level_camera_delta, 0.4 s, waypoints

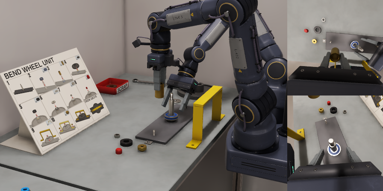R 111 599 1603, -39 79 -47, -76 1 65, 74. L 54 476 1478, -1 100 -1, 45 1 89, 31. Base. Camera 1527, 0 33 94, 100 1 0

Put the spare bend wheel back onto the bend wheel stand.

R544494607515548481516 L545496599500500500490 B500500500
